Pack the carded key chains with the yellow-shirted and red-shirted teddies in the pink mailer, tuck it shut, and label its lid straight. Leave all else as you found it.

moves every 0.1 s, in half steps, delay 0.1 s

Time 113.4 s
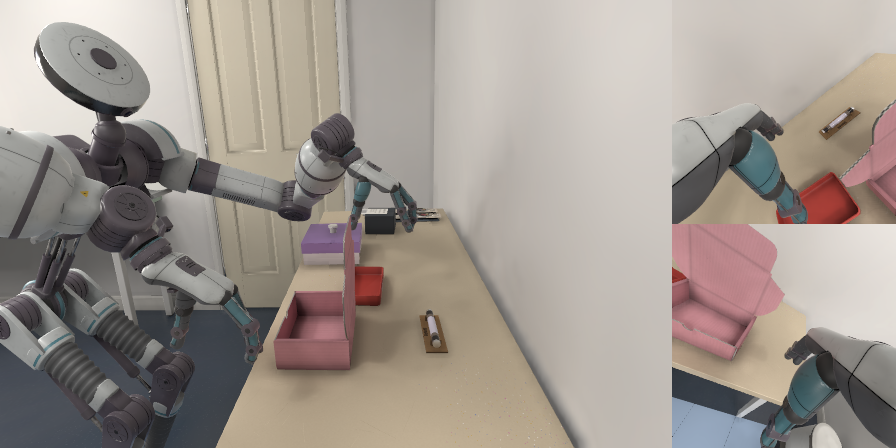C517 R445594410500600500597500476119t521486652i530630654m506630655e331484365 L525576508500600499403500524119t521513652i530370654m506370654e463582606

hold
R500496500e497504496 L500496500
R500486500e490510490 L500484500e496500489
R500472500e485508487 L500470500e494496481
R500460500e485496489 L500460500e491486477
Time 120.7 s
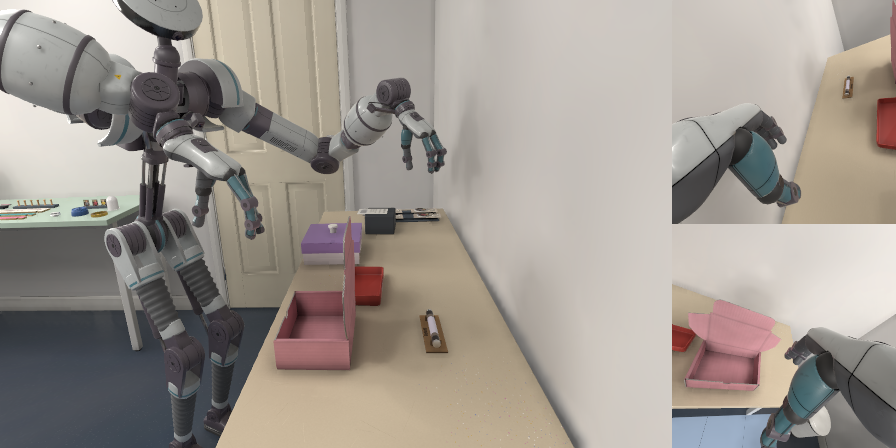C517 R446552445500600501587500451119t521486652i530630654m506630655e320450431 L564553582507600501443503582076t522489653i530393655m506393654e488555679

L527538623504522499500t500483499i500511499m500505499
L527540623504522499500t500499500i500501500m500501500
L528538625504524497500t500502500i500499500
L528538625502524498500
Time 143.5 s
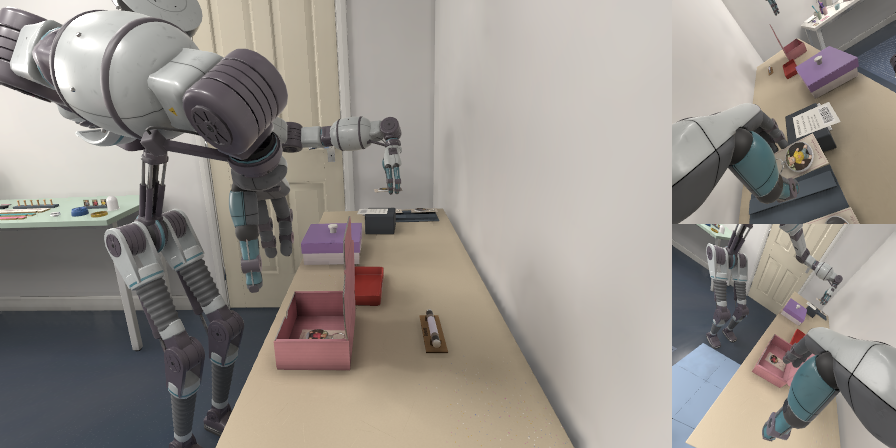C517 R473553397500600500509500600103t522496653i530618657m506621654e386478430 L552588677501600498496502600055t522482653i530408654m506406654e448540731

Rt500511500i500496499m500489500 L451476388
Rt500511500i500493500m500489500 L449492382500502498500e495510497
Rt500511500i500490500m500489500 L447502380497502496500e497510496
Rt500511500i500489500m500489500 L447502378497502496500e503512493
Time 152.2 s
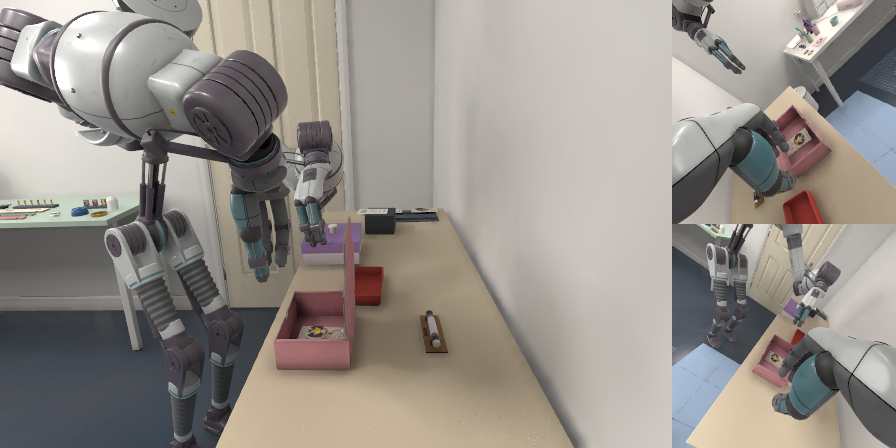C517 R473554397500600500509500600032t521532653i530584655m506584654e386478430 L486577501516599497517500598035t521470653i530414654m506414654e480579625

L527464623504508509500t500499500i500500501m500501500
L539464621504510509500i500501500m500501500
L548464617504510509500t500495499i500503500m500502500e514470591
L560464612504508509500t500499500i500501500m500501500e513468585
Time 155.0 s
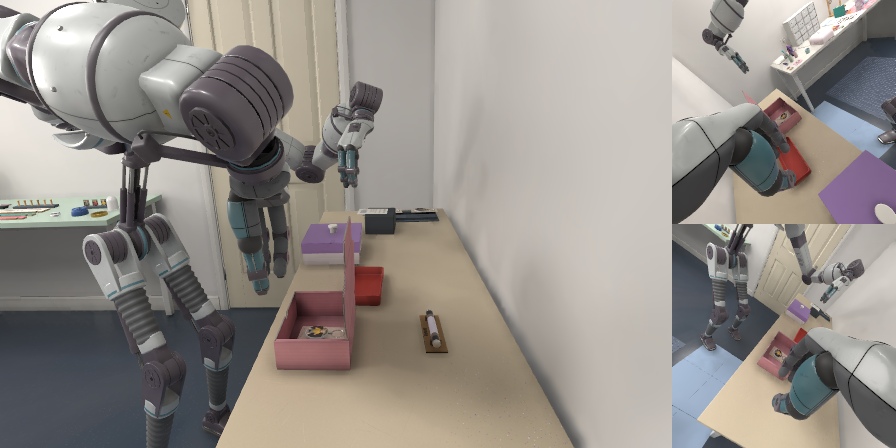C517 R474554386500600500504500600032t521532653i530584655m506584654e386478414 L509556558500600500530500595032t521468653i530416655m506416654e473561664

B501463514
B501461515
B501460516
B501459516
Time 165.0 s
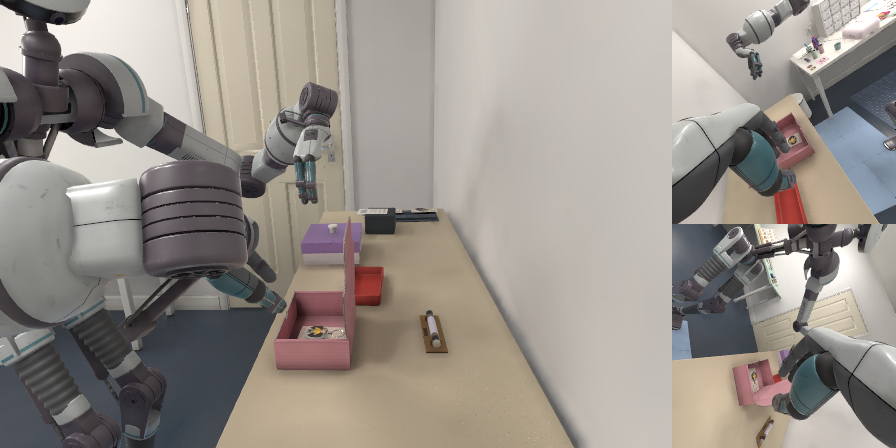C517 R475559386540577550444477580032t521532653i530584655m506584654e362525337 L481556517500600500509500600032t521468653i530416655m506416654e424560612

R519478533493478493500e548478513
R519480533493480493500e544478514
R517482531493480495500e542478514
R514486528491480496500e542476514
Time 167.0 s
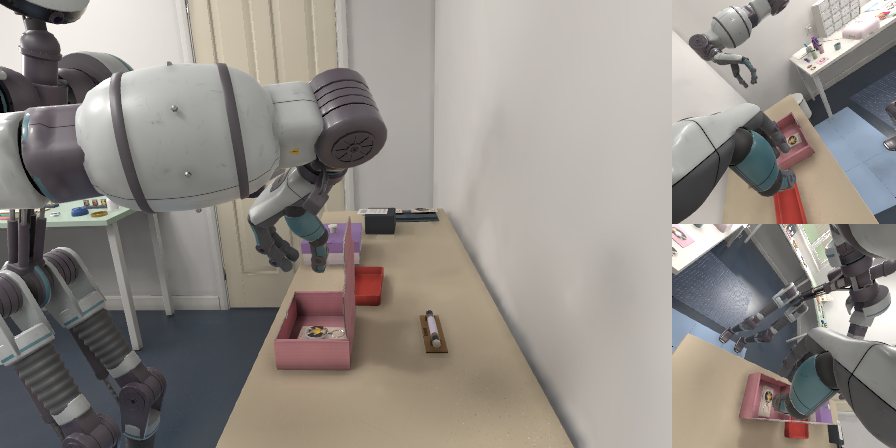C517 R485556403519590539409500542032t521532653i530584655m506584654e395508352 L481556517500600500509500600032t521468653i530416655m506416654e424560612

hold
hold
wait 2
R500500502
hold
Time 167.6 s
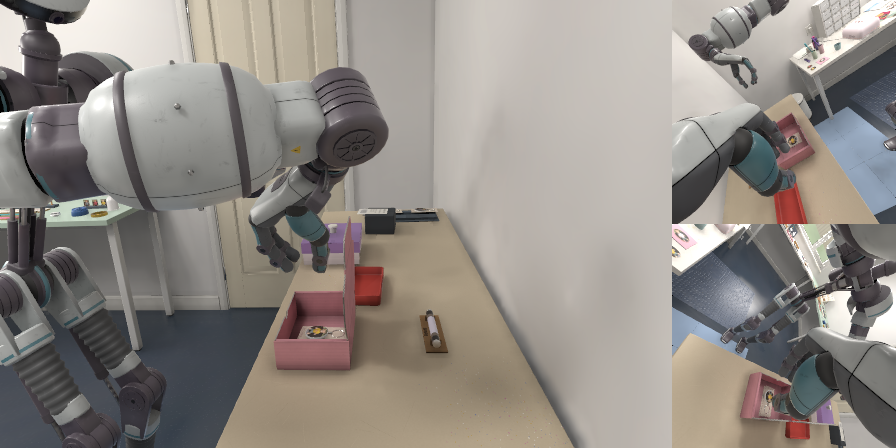C517 R485556403519590538409501542032t521532653i530584655m506584654e395508352 L481556517500600500509500600032t521468653i530416655m506416654e424560612

hold
hold
R516510519 L510500498494520493500
R530522539e534504526 L518500496489542488500
R539530551 L524502497487552486500
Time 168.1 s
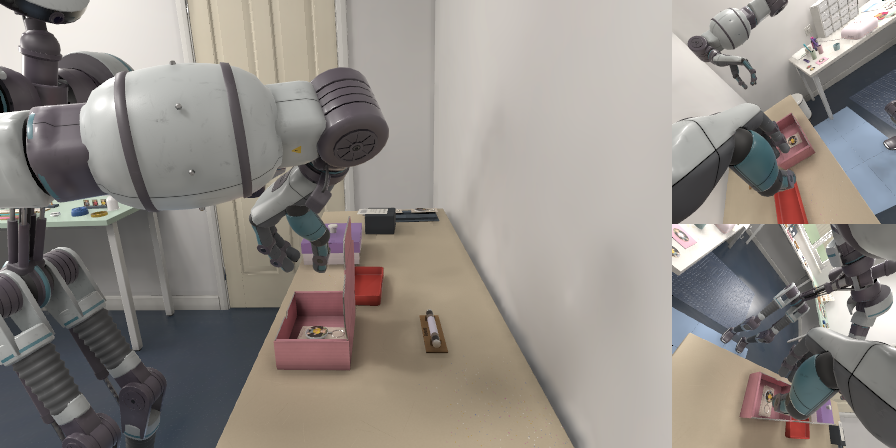C517 R486556404519590538409501542032t522532653i530584655m506584654e396508353 L482556517502600499514501599032t521468653i530416655m506416654e424560612

R541530549 L526502499487552486500
R538528547 L526500497487552484500e525476493
R534526544500500500500 L523500493487554484500e528466498
R520514529 L525500493489552484500e531456504
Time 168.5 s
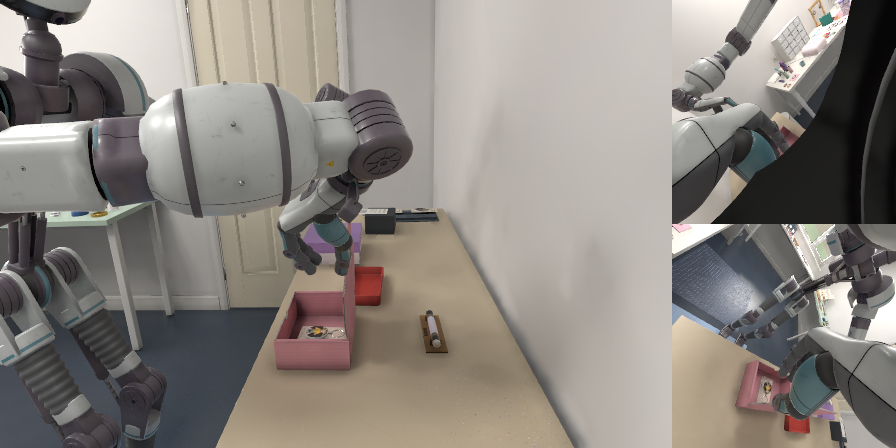C517 R494563415518591538409500542032t521532653i530584655m506584654e405511360 L487556516510599487549507587032t521468653i530416655m506416654e429559608

R509506513 L527504490489552484500e531462494
L530508486487552484500e535460491
L530512476487552486500e538456486
L535522462489548486500e543460473
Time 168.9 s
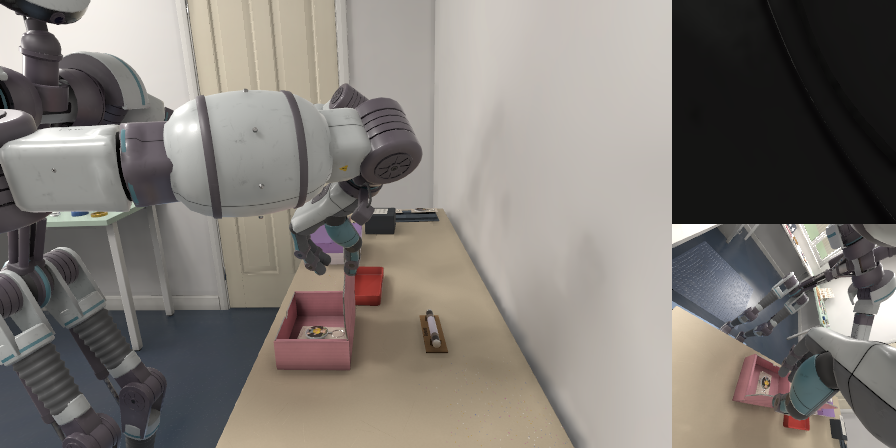C517 R497565419518591538409500542032t521532653i530584655m506584654e408511364 L493557513514595473579506562032t521468653i530416655m506416654e435551608

L538528447489544486500e544468456
L536536437491538487500e542476446
L532534438494530491500e537486443
L520520459497516495500e523496461
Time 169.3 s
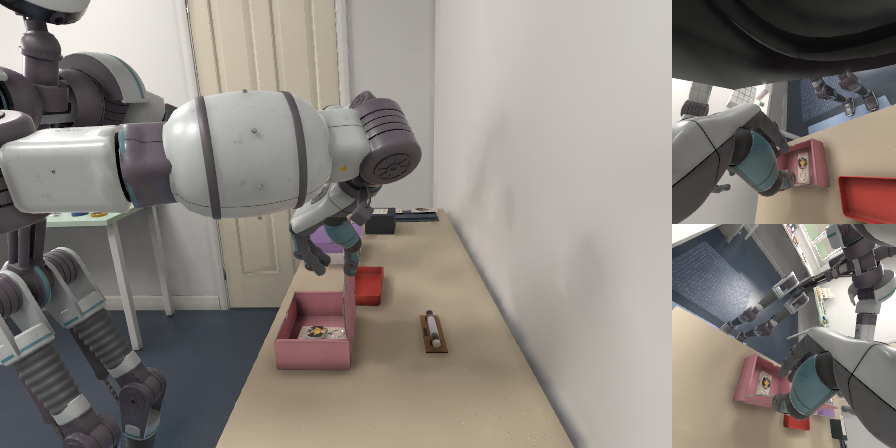C517 R497565419518591538409500542032t521532653i530584655m506584654e408512363 L500562503512591461594502533032t521468653i530416655m506416654e444544600

L507508484
hold
L499498504500500498500
hold
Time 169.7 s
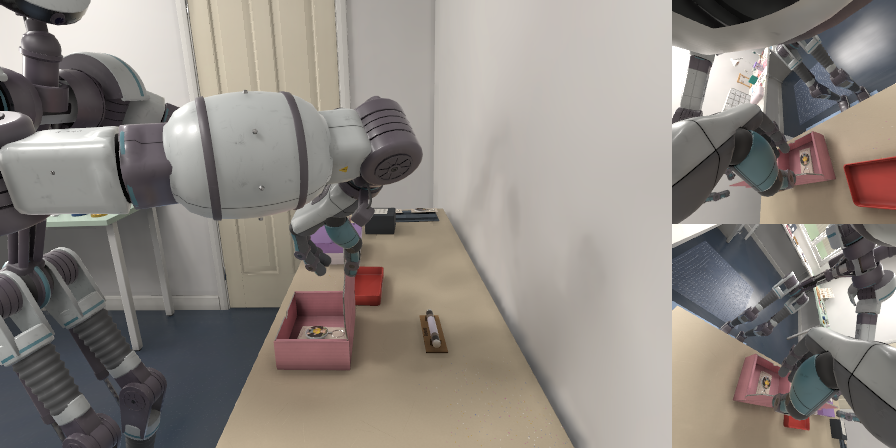C517 R497565418518591538409500542032t521532653i530584655m506584654e408512363 L503565497511591459596500526032t521468653i530416655m506416654e447543595

hold
hold
hold
R503526514 L500526488
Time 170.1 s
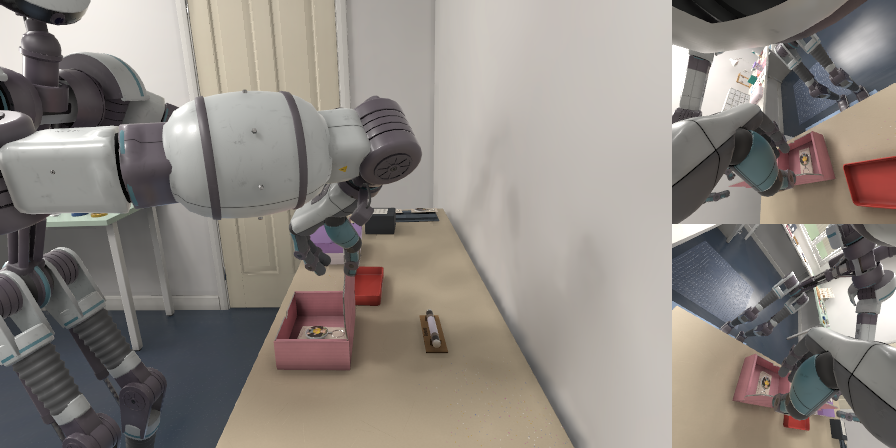C517 R497565419518591538409500542032t521532653i530584655m506584654e408512363 L503565497512591459597499526032t521468653i530416655m506416654e447543595

R507550525e509520516 L499550476
R510564529e512524520 L500564469
R512550520 L507552476
R509542516 L506542480
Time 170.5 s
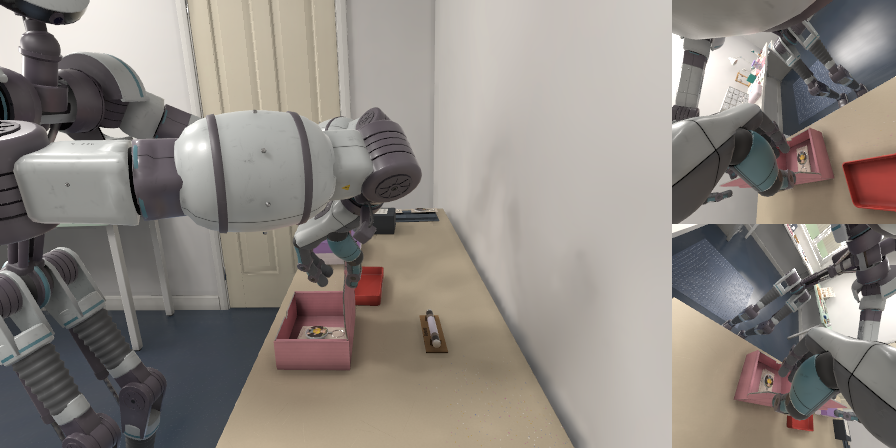C517 R498573423518591538409500542032t521532653i530584655m506584654e409515366 L503573494511591459597500526032t521468653i530416655m506416654e447547592

R505532515 L503532487
R502516508 L501516494
hold
R500500500
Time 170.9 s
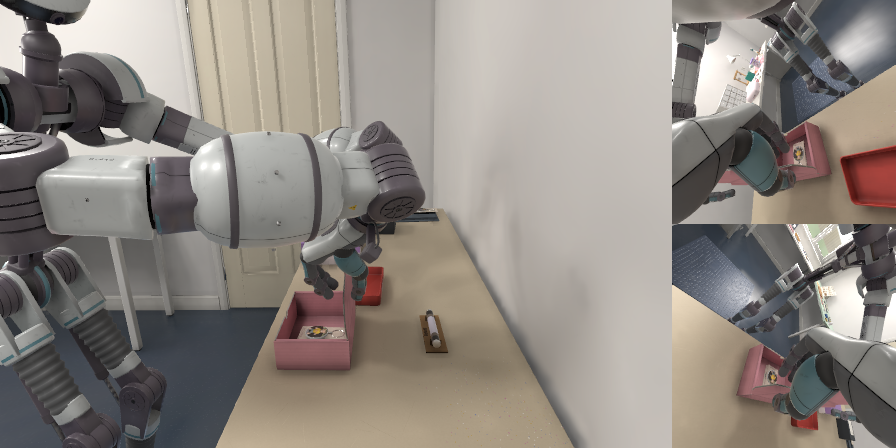C517 R500580425518591539409500542032t521532653i530584655m506584654e411518369 L504580491511591459597500526032t521468653i530416655m506416654e446549589

Rt500502500i500498500m500498500 Lt500498500i500503500m500501500
Rt500505500i500495500m500495500 Lt500495500i500506500m500505500
Rt500505500 Lt500495500
Rt500505500i500495500m500495500 Lt500495500i500506500m500505500
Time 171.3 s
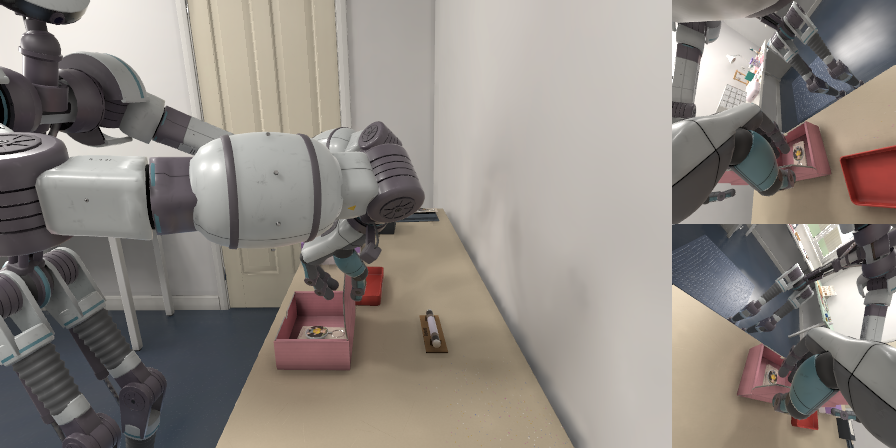C517 R500580425518591538409500542028t522534653i530582655m506582654e411518369 L504580490512591459597499526029t522467653i530419655m506417654e446549589

Rt500505500i500495500m500495500 Lt500496500i500506500m500505500
Rt500504500i500495500m500495500 Lt500496500i500506500m500505500
Rt500505500i500495500m500495500 Lt500495500i500506500m500505500
Rt500505500i500495500m500495500 Lt500495500i500506500m500505500
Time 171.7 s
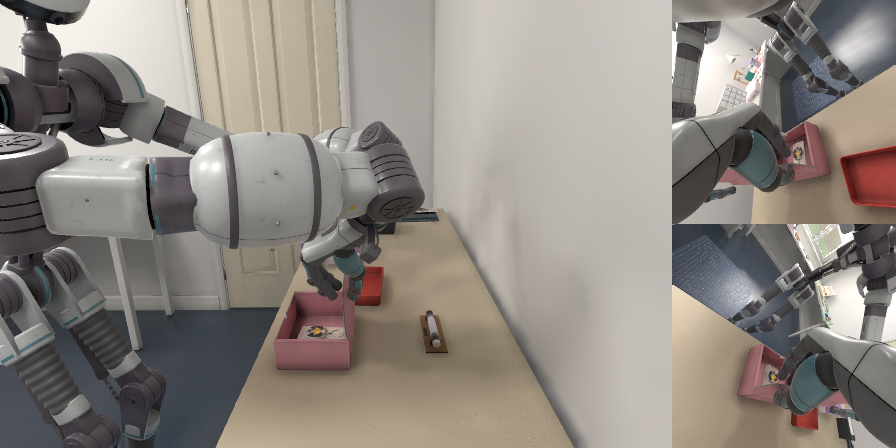C517 R500580425518591538409500542016t522540653i529576655m506576654e411518369 L504580491512591459597499526016t522461653i530426655m506424654e446549589

Rt500505500i500495500m500495500 Lt500495500i500506500m500505500
Rt499505500i500494500m500495500 Lt500495500i500506499m500505500
Rt499500500i500494500m500500499 Lt499495500m500505500
Ri500494499m500501499 Lt500498499m500500499
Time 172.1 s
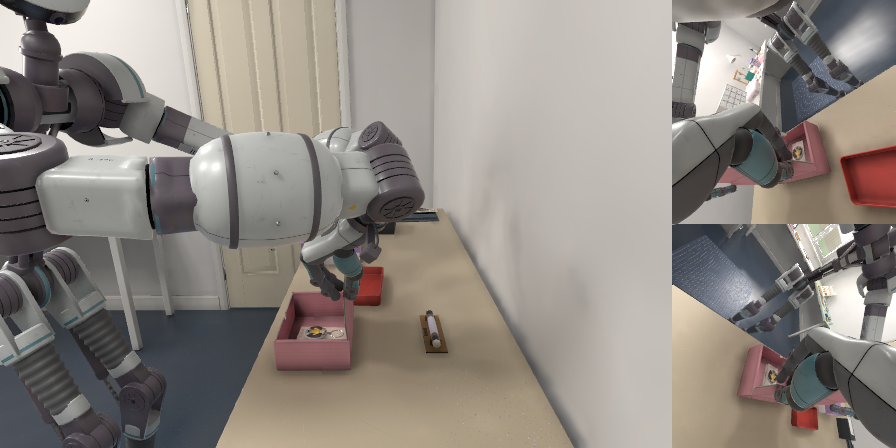C517 R499580425518591538409500542007t522544654i529571655m506572655e411518369 L504580491512591459597499526006t522457654i530432655m506429655e446549589

Rt501506498i500498499m500497499 Lt500494498i500504499m500501499
Rt501511497i500497498m500495499 Lt501490496i500506498m500503498
Rt501514496i500496498m500494498 Lt501489496i500507497
Ri500495498 Lt501489496m500505498
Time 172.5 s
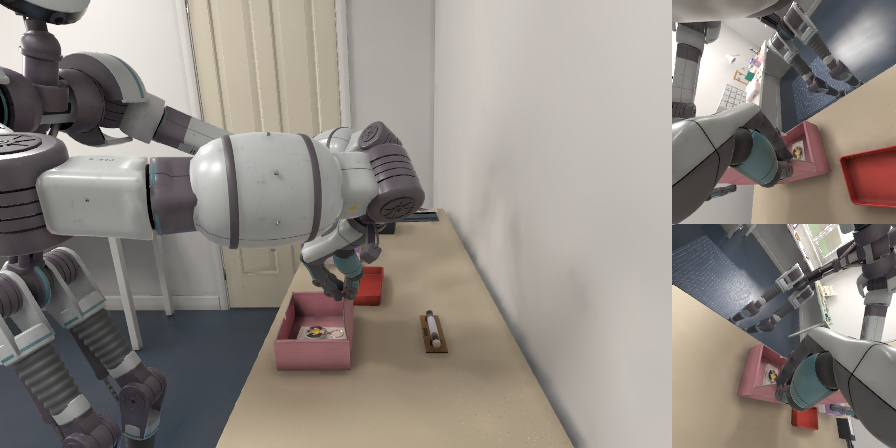C517 R500580425518591538409500542002t521546653i530565654m506571655e411518369 L504580491512591459597499526001t522455653i530436654m506429654e446549589

Rm500494498 Lt501489497
Rt501510497
hold
hold
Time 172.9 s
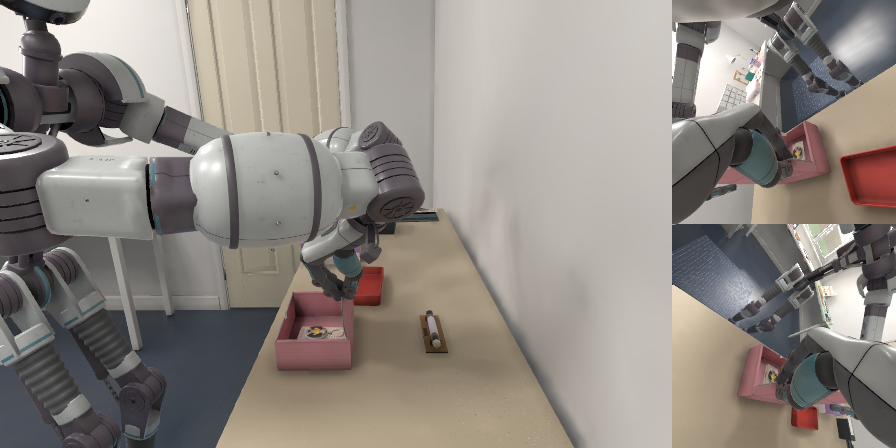C517 R499580425518591538409500542000t521547653i530565654m506571655e411518369 L504580490511591459597499526000t522454653i530437654m505430654e446549589

R490500502500524498500 L489500498500474498500
R481500506502548498500e437508439 L479500496498450498500
R469500508503562495500e417510423 L470500494497438496500
R470500512503562495500e414510430 L469500490497438495500
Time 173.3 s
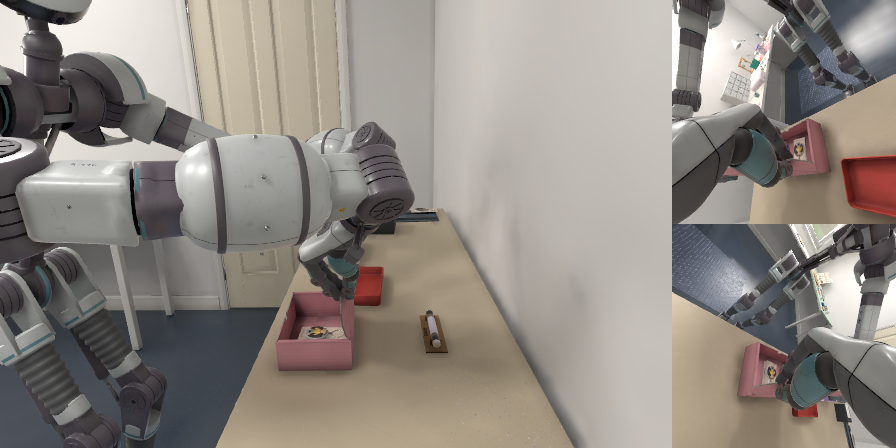C517 R499580426525590535417501555000t521547653i530565654m505571655e405519363 L503580490519590462591499542000t521454653i530437654m505430654e443551594

R473502516503562495500e415510436 L473502487495438495500
R477504519505562493500e417504441 L474502485494438493500
R478504521506562491500 L476504482494438491500
R476506523506562489500 L476504480494440489500
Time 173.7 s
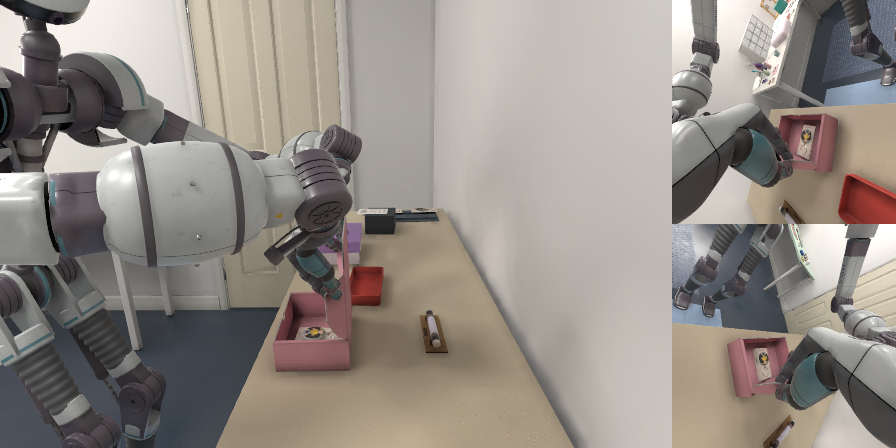C517 R494580428540589521448503586000t521547653i530564653m505570655e389520350 L498580488537589473564497577000t521454653i530437653m505430654e433556606

R479508525506562489500 L477506478492440489500
R481508526505560487500e447486468 L479508478491440487500
R485508526507554486500e460484475 L483506479491446487500
R488508523507548486500e470494484 L486506480492452489500
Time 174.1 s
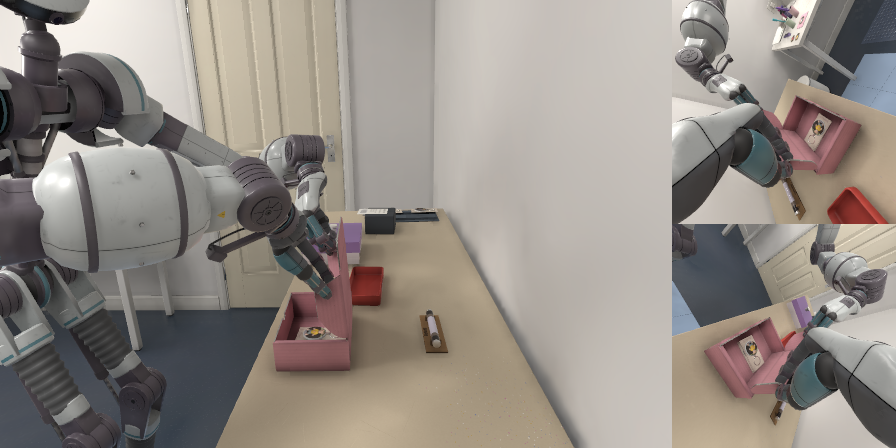C517 R490580432552585503490503599000t521547653i530565653m505570655e376519342 L494580485551585488526497597000t521454653i530437653m505430654e425561611

R490508522508544488500 L488506480492456489500
R492508522508542488500 L490506480491458487500
R492508522507540486500 L492506481491458487500
R491510518505534483500 L489508486492464483500
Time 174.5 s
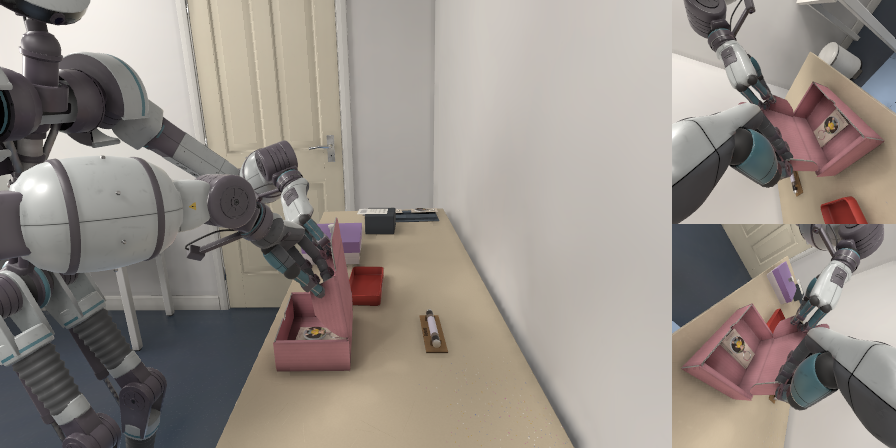C517 R488581435557581488523498597000t521547653i530565653m505569655e371520340 L491581482559581501494503600000t521454653i530437653m505431654e419572606

R482516512503520475500 L480516492495478476500
R473522506500508469500 L473522497498492470500
R468526504498500468500 L470526502498500468500
R470528502496498470500 L470526504498504470500t503489497
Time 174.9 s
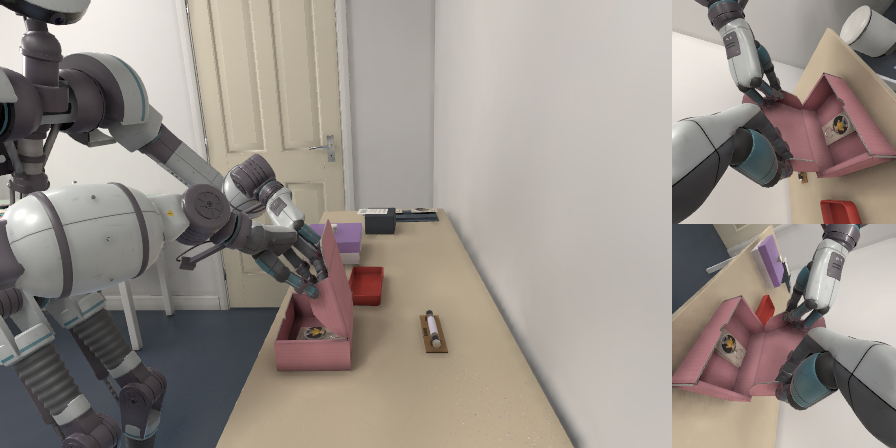C517 R485583437566572481537490592000t521547653i530565654m506569654e363533341 L488583481569572508478510597000t521454653i530437653m505431654e409582602

R474530501497494474500 L475528505499506476500
R475530499498490478500 L476530505502510479500
R477532497494486483500 L479532506504514481500
R476534495491484484500 L480534510507516482500
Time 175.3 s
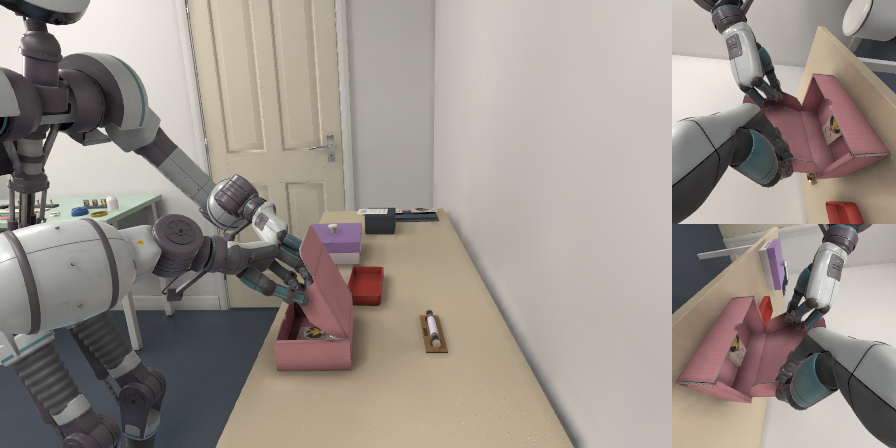C517 R480587438579559483531485594000t521547653i530565654m506568654e351542341 L483587481581559504484515598000t522454653i530437654m505432654e397585607

R480536494487482484500 L484534511509518484500
R482538493485480487500 L486536511513520483500
R484536493483480487500 L488536511515520485500
R486538493481482488500 L490538510517516484500
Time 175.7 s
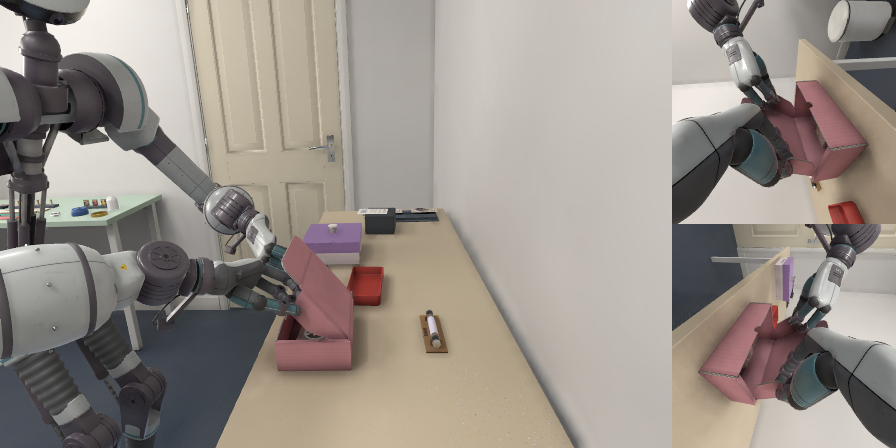C517 R475593437587548489518490598000t521547653i530565654m506568654e345543340 L479592483588548497498510599000t522454653i530436654m506432653e393582616

R489538494481486486500 L491538508515514483500
R489538494483490485500 L491538508515510483500i499508497m501501500
R491538494485492485500 L493538507514508481500
R495532495487496486500t501505498i500495498m500498499 L495534507511506483500i499511496
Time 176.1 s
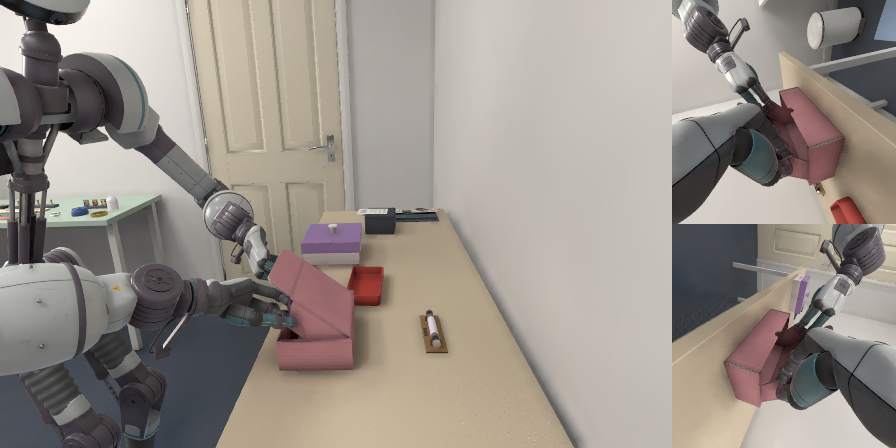C517 R473599436592538493507501600000t521548653i530567654m506568654e341546340 L476599484592538492509500600000t522452653i530434655m506432653e390580620

R499520494492498491500t500501500i500498500m500499500 L499522506506502491500i499510496
Rt500499500i500499499m500501500
Rt500498500i500499499
Ri500499499m500501500
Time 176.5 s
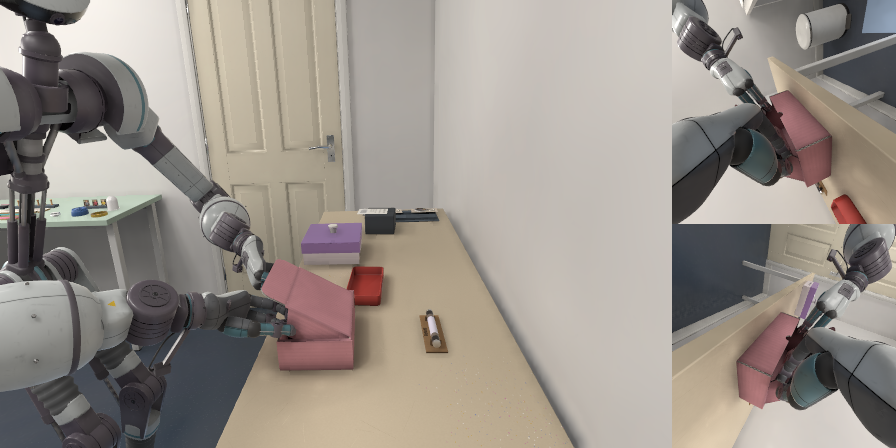C517 R472603436595531494504506600000t521548653i530569655m505568654e337551342 L475602484595531491511494599000t522452653i529433655m506432654e387581620

R501502496t500498500i500500499m500501500
Rt500495500i500502499m500504499
Rt500492501i500508500m500509500
Rt501492501i500510500m500511500 Lt502493497i500512496
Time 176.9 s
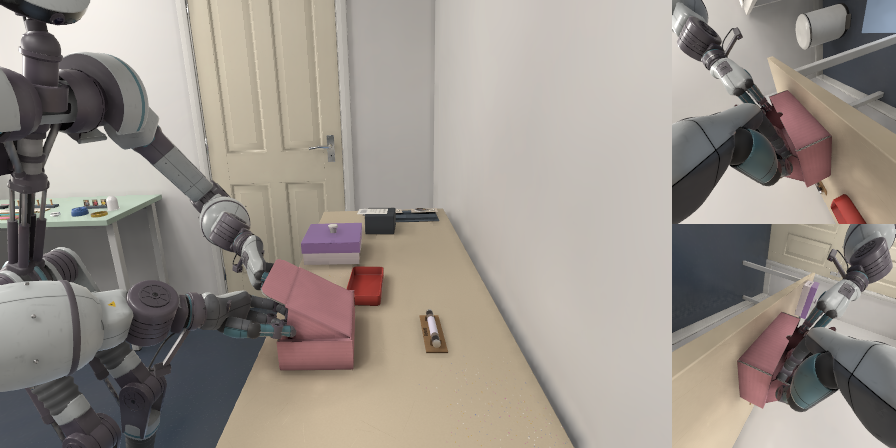C517 R472603436595531494505506600006t521545653i530571654m505571654e337550342 L476603484595531491511494599000t522452653i529433655m506432654e387581620

Rt501494500i500510500m500507501
Ri500503500m500502501
hold
R488496502
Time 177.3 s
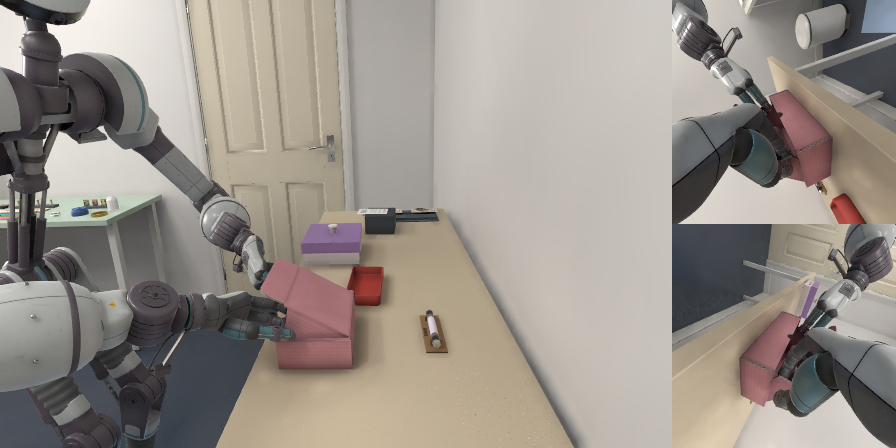C517 R472603435595531493505507600023t521537653i530581654m505581654e337550342 L476603485595531491511494599000t522453653i529435655m506433653e387581621

R456486505i500499500
R428478496500504502500
R423474471503508505500
R436476446506516511500
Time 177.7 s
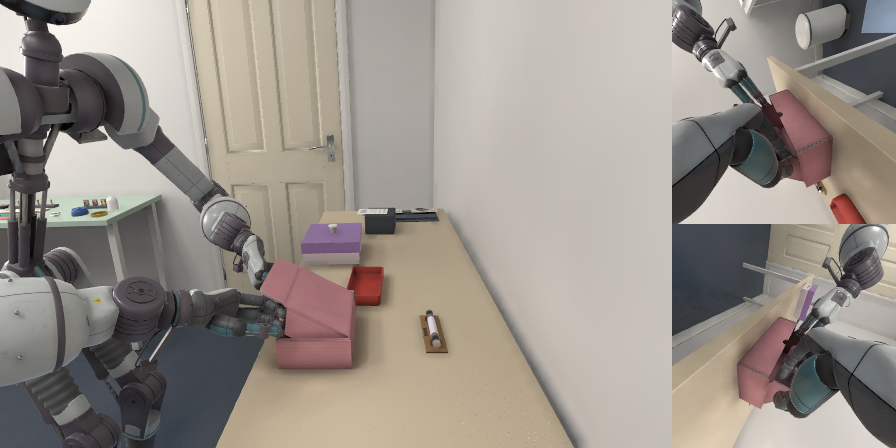C517 R464600435595532492506506600023t521537653i530580654m505580655e331549340 L476603485595531491511494599000t522454653i529435655m507433653e387581621

R459478429509522516500
R485470436513530522500t500496500i500503500m500503499
R514450458518538527500t500494500i500506500m500506499e512472489
R532434485519546533500m500506500
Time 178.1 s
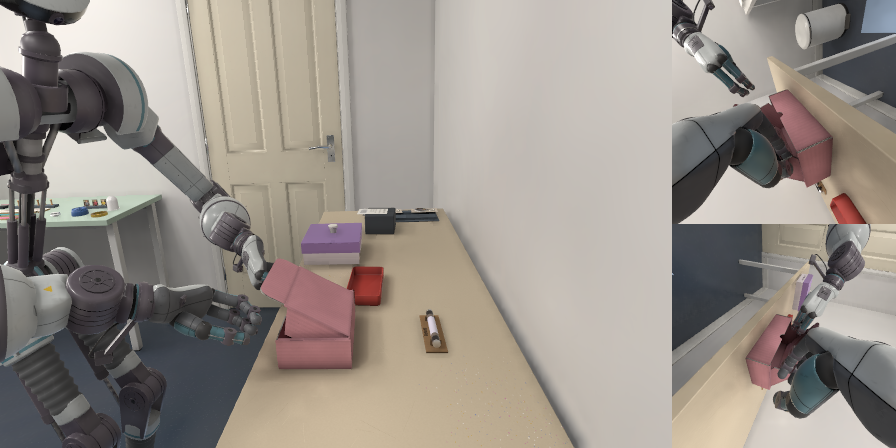C517 R454596422588543481520502598024t521536653i530580654m505580655e320538335 L476603485595531491511494599000t522454653i529435655m507433653e387581621

R541426502520550537500
R547426511520550539500
R550430516522550538500
R551440522522552538500t500497500i500503500m500502500
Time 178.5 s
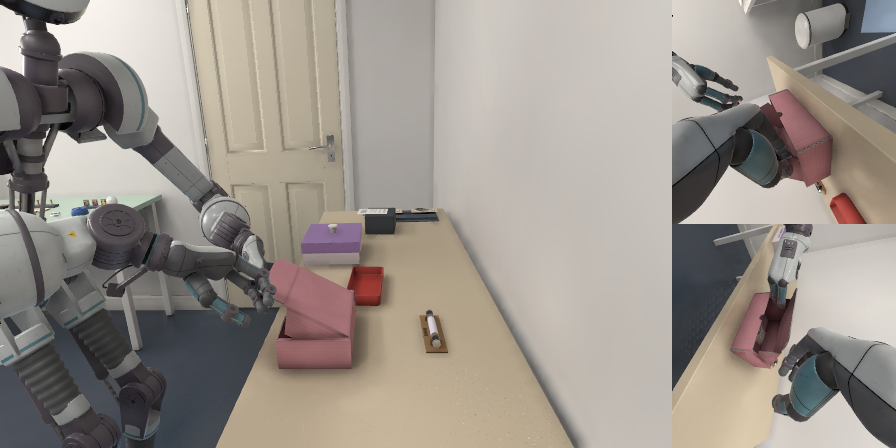C517 R461583420565566463551498586034t521531653i530585654m505586655e334540336 L476603485595531492511494599000t522454653i529435655m507433653e387581620

R556454534520552537500t500493500i500506500m500506500
R560470545520550537500t500490500i500509500m500509500
R565486556520550537500t500489500i500511500m500511500 Lt501491497
R564496564520552539500t500489500i500511500m500511500e652530596
